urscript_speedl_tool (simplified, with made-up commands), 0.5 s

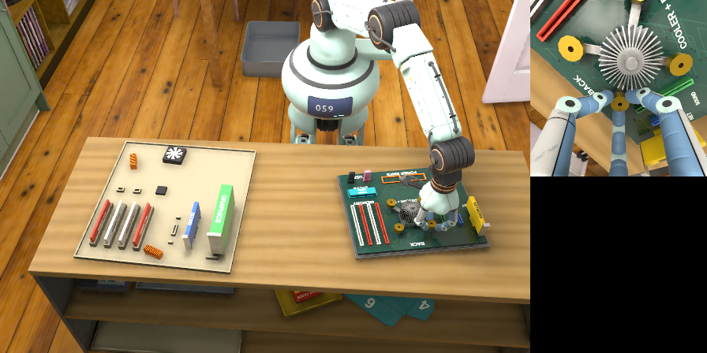R 383 1120 843, 1 100 1, 88 -1 47, 19, tips 0 -16 146, 16 9 147, -15 9 146. Base. Camera 1176, -3 74 67, 100 4 0

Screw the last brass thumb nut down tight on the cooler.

speedl(in_tool([0.000, 0.000, 0.000, 0.00, 0.00, 0.00]), a=5)
rq_move(187)
set_thumb([0.000, -0.030, 0.005])
set_index([0.027, 0.016, 0.006])
set_middle([-0.028, 0.012, 0.006])
set_base([0.000, 0.000, 0.000])
